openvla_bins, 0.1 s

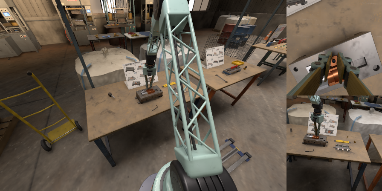R 60 -93 1100, -1 75 66, 100 7 -6, 17. Base. Camera 775, 0 -75 -67

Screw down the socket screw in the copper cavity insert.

127 128 128 128 108 109 34 128 128 128
